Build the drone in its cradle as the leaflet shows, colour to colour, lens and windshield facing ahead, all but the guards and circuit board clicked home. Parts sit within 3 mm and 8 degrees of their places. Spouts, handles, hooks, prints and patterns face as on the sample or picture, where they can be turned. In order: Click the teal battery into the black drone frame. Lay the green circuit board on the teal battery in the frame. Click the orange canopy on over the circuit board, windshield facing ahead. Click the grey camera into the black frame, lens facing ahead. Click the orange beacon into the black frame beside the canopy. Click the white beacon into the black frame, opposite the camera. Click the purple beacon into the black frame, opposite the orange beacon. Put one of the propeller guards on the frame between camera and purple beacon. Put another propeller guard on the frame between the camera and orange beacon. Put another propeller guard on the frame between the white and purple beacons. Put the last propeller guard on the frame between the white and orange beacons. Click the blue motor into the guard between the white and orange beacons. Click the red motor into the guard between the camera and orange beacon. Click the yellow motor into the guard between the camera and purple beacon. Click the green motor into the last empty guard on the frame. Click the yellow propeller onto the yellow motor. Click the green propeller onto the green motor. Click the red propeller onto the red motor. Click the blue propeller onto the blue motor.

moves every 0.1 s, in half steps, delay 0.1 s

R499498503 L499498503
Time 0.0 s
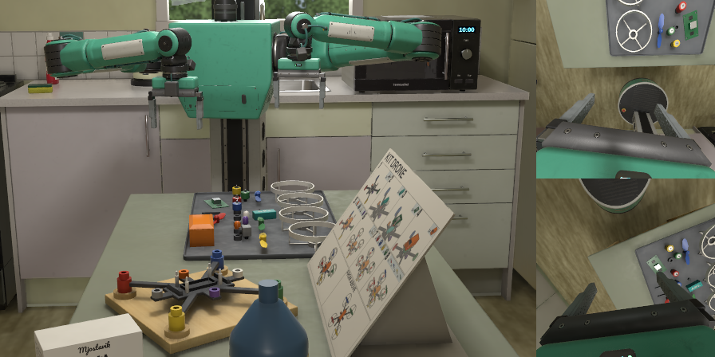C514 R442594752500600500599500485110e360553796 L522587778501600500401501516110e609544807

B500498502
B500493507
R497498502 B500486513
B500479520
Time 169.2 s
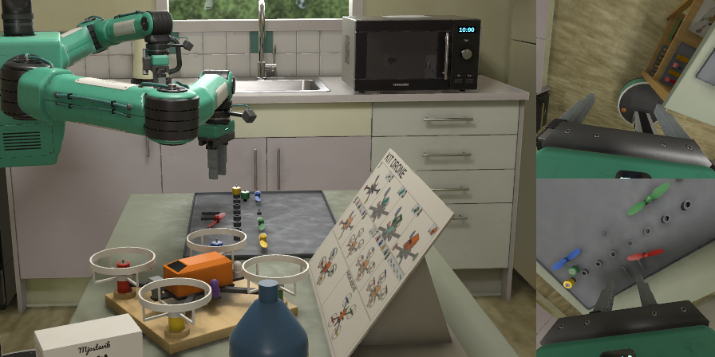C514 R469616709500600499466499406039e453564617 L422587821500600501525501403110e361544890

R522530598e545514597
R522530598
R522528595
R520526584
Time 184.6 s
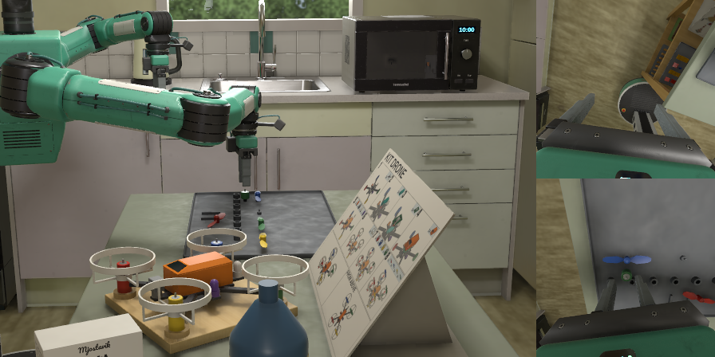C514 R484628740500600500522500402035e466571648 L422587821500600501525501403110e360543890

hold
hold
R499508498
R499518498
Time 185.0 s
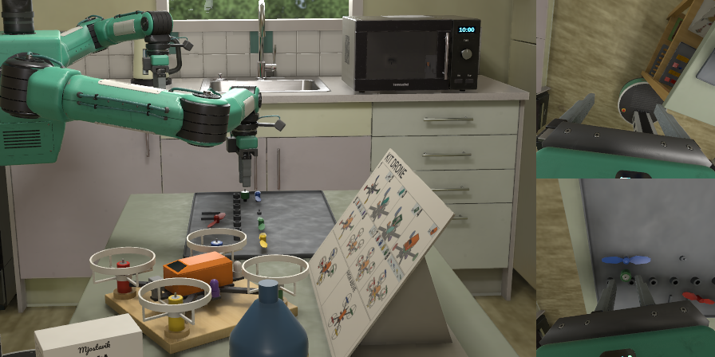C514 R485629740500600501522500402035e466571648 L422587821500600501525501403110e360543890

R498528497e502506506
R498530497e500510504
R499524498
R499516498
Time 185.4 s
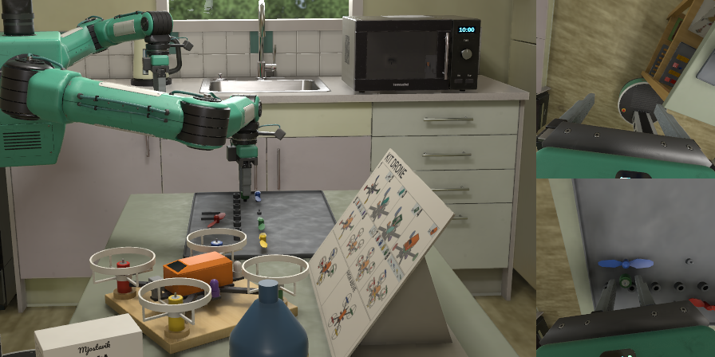C514 R485635739500600500522500402035e466573648 L422587821500600501525501403110e360544890

hold
hold
R497500499499500498473
hold
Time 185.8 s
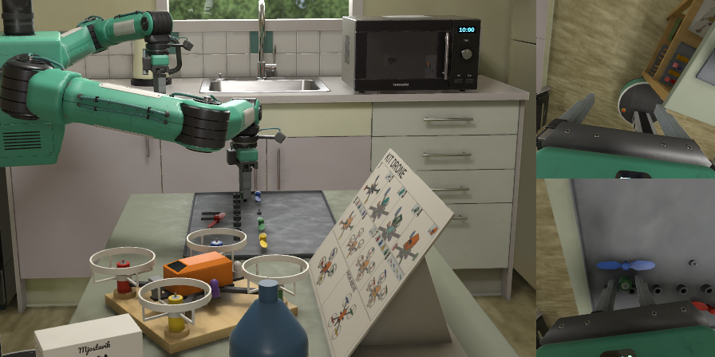C514 R485636739500600500522500402035e465574648 L422587821500600501525501403110e361543890

R499498498
hold
hold
hold
R499488498
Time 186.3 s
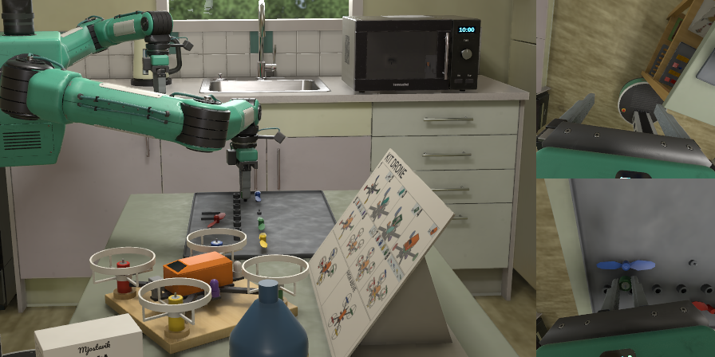C514 R485637739501600500522500402021e465574648 L422587821500600501525501403110e361543890

R499478498
R499468498
R498458494501498502500
R499440477501490502500
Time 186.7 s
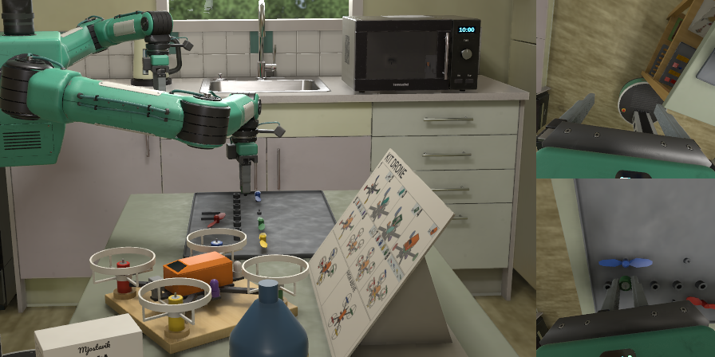C514 R485632739501600500522500402021e466572648 L422587821500600501525501403110e360543890

R503432453500482500500
R505440423500478500500
R509454402500476500500
R509464392500474500500
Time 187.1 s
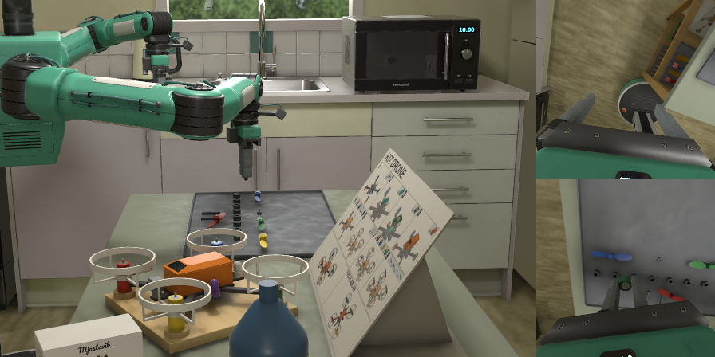C514 R486619727500600500535500406021e464566639 L422587821500600500525501403110e360543890

R508470390498472501500
R508472393498472501500
R509474392500474500500e451480420
R508478390500474500500
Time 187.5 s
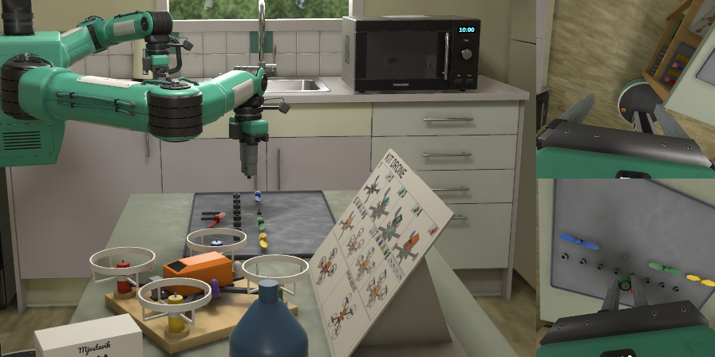C514 R488613704500600500553500416021e455563620 L422587821500600501525501403110e360543890

R508480390500474500500
R508484390500474500500
R508488390500474500500
R508490390498472501500
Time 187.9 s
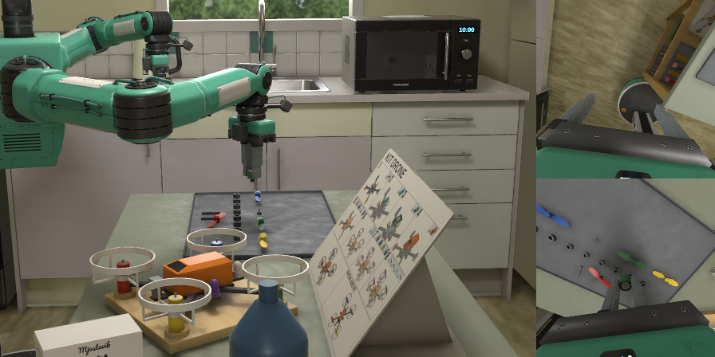C514 R491609680501600501569500428021e442560603 L422587821500600501525501403110e361544890

R508494390498472501500e442492449
R508496390500474500500
R507498389500474500500
R507498389500472500500
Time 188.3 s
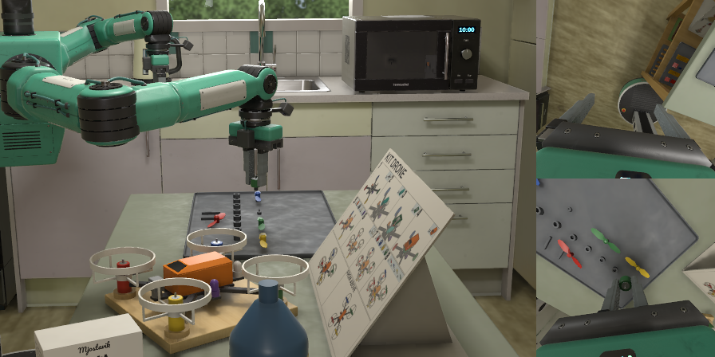C514 R493608656500600500582500443021e429559591 L422587821500600501525501403110e361543890

R510496389500472500500
R509498392500474500500
R508498390499474498500
R508496390499472498500
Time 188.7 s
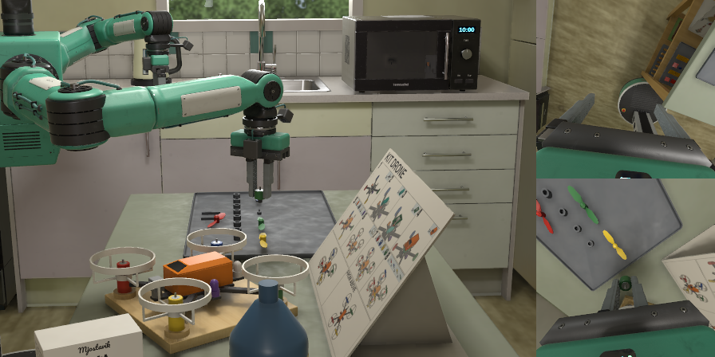C514 R496608632500600501592501461021e417559584 L422587821500600501525501403110e361544890

R507494391500472500500
R507494391498474501500
R508496390497474499500
R509496392499472498500
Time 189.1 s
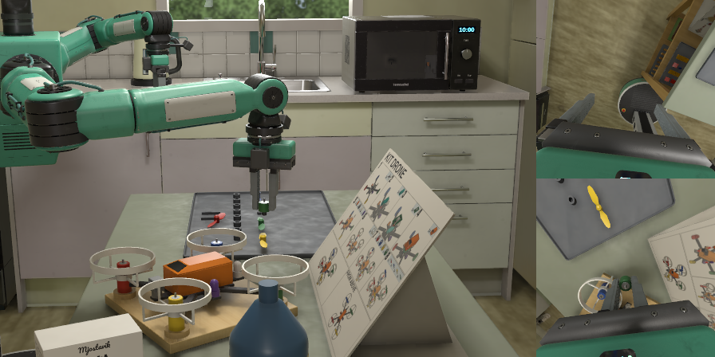C514 R498608608499600500598501480021e410559580 L422587821500600501525501403110e361544890

R508494390499472498500
R507492391500474500500
R508492393500474500500
R509498392499472498500
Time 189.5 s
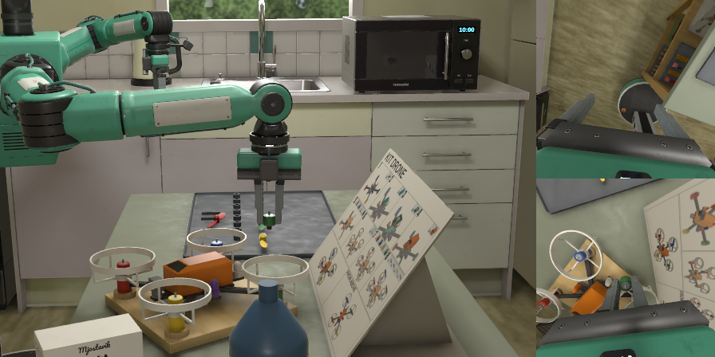C514 R500607584499600501600501500021e407559579 L422586821500600501525501403110e361544890

R508508398497472499500e520496509 Le502498499
R506526416497478499500
R505538440499484498500
R502542470
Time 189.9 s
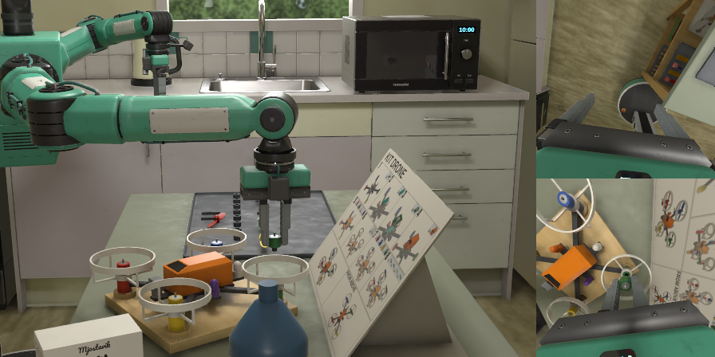C514 R502611564500600501598500518021e410558580 L422587821500600501525501403110e361543890

R500534493
R498522501
R497514502
R497506502
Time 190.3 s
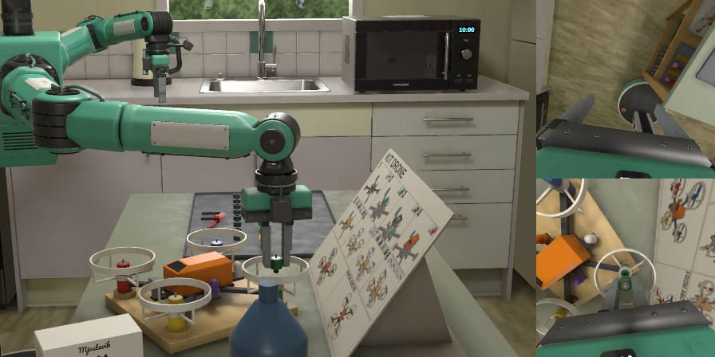C514 R503618561500600500598500520021e411560581 L422587821500600501525501403110e360543890

hold
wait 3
R498496504
hold
R498496504
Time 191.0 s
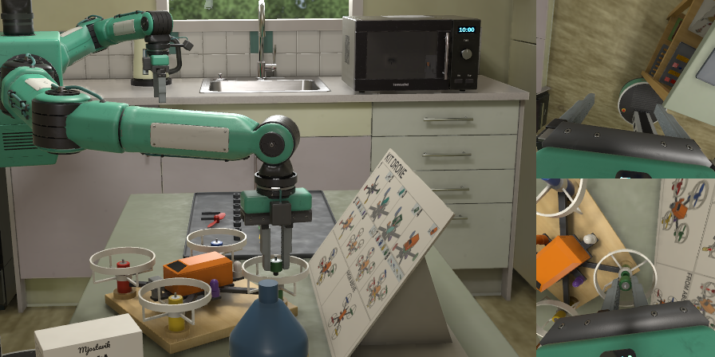C514 R503619561500600501598500520021e411560581 L422587821500600501525501403110e361543890

hold
hold
hold
R497504502
R497512502
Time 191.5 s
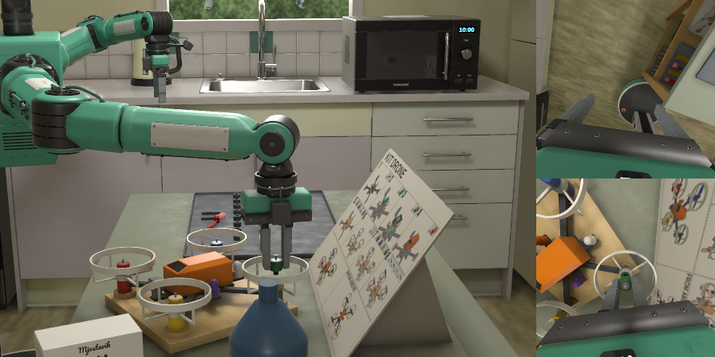C514 R503619562500600501598500520021e411560581 L422587821500600501525501403110e361543890

R497518502
R498520501
R498522501
R498524501
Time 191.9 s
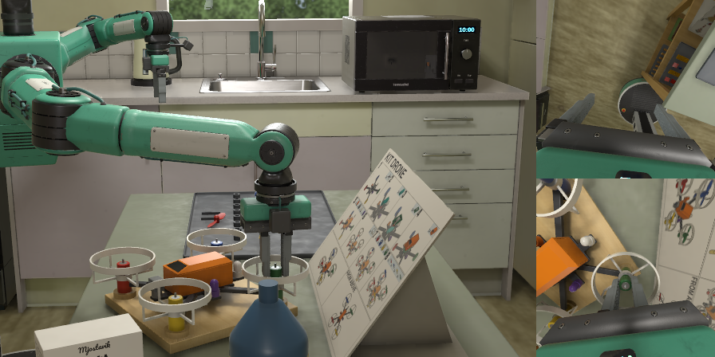C514 R503623562500600500598500520021e411561581 L422587821500600501525501403110e361543890

R498516501
R497516502
hold
hold
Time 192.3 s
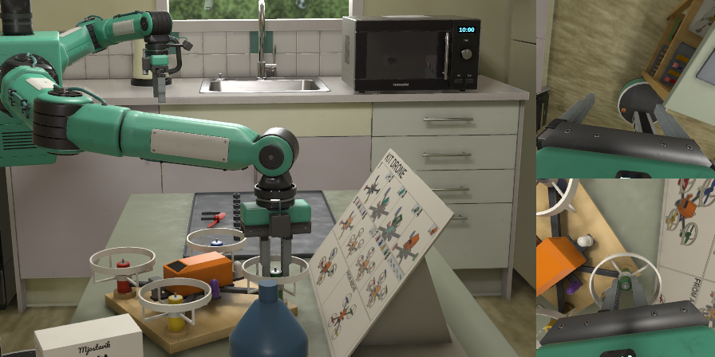C514 R503625562500600500598500520021e412561581 L422587821500600500525501403110e361543890

R497506502
R497498502500500500510
hold
R497496502
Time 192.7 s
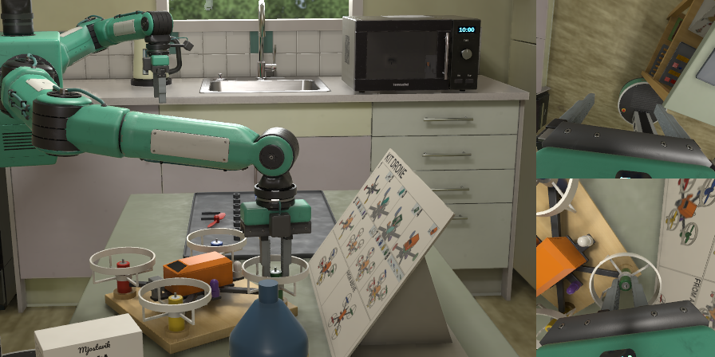C514 R503624562500600500598500520021e411561581 L422587821499600501525501403110e361543890

hold
hold
hold
R498494501
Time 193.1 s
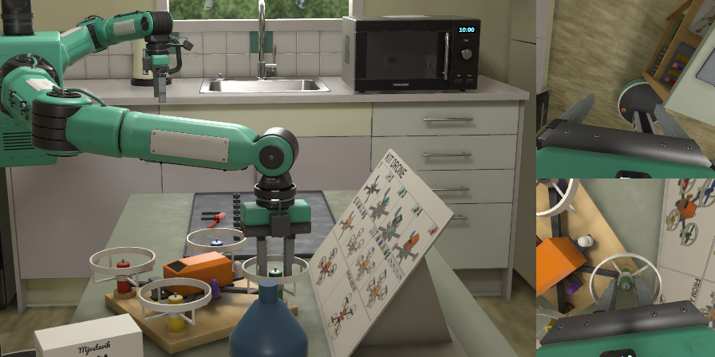C514 R503624562500600500598500520031e411561581 L422586821500600501525501403110e361543890

R498486501
R498476501
R498464501
R499456506500500500497
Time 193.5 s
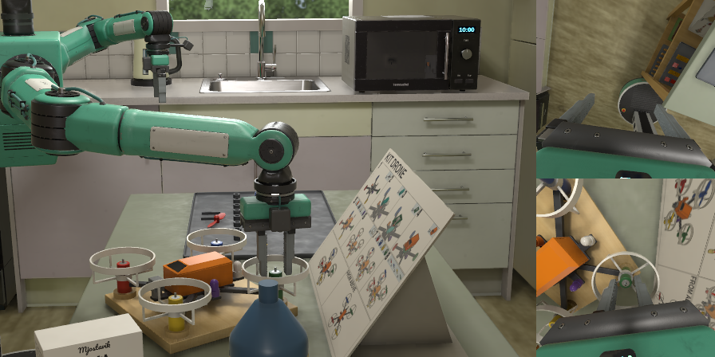C514 R503621562500600500598500520031e411560581 L422586821500600501525501403110e361543890

R496446524500500500497
R496442545500502500500
R494462573500504500500
R494488594500504500500
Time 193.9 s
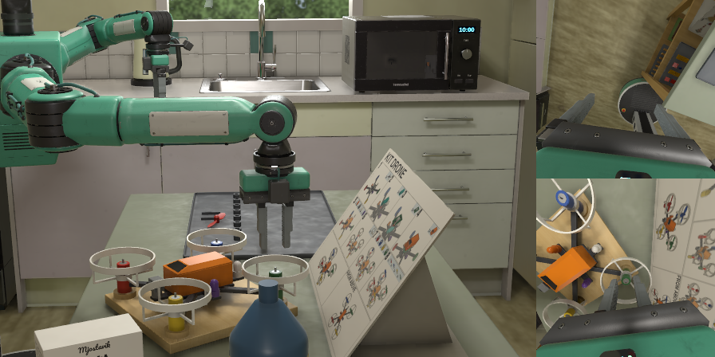C514 R502610568501600500598499519028e409559580 L422586821500600501525501403110e361543890

R492502602500504500500
R492504602501506502500
R493502604501506502500
R493502604500504500500
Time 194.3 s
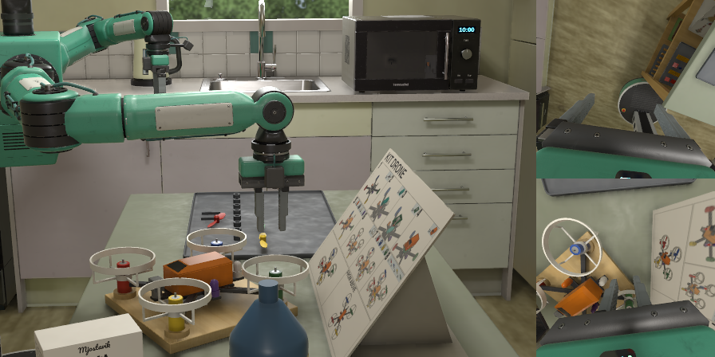C514 R501611590500600500599500515028e408559579 L422586821499600501525501403110e361543890

R493502604500504500500
R492502602502506499500e523496509 Le503500498
R492508602
R491516601500504500500
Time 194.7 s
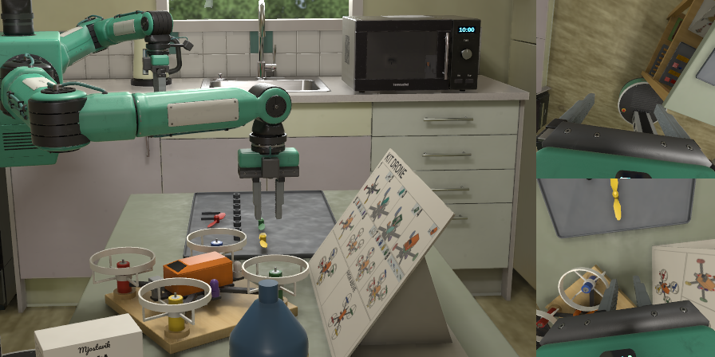C514 R499612612500600500599500511028e411559580 L422587821499600501525501403110e361543890

R491530598501506502500
R494538594
R493544590500504500500
R493546585500506500500
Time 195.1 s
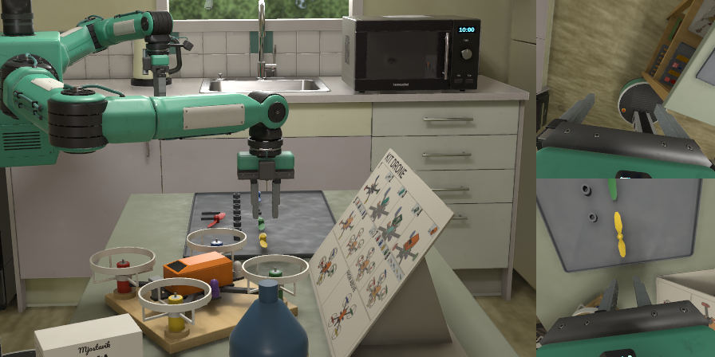C514 R498619633500600500600500508028e417560584 L422587821500600501525501403110e361543890

R492544574
R495538560502502499500
R495528541
R497516528500502500500e516502511
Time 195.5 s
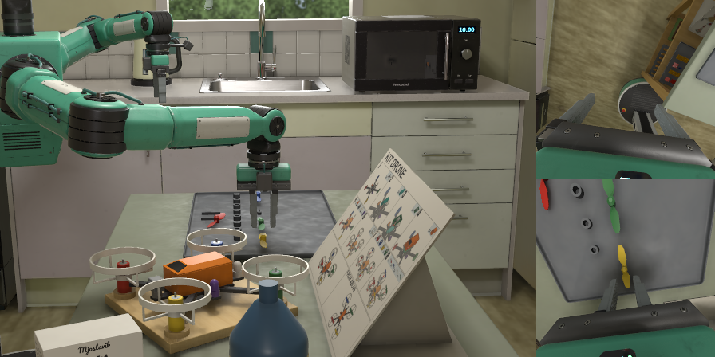C514 R497628647500600500600500505028e425564588 L422587821500600501525501403110e361543890

R496508512e513498509
R498500504
hold
hold
hold
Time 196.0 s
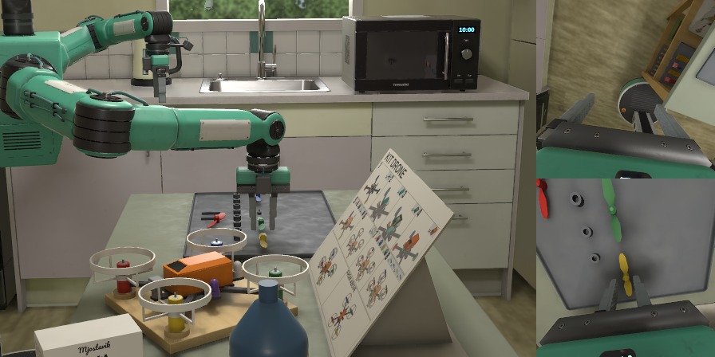C514 R497630651500600500600500504028e427564590 L422587821500600501525501403110e360543890

hold
R500500500
R499500498
hold
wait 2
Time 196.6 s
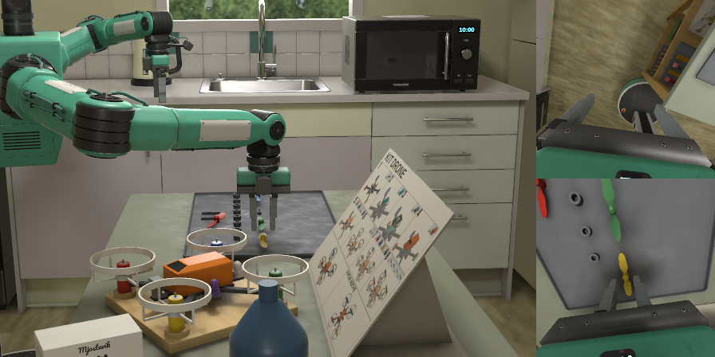C514 R497631650500600500600500504028e427564590 L422587821500600501525501403110e360543890

R498506501
R498514501
R498520501
R497524499
R497520499
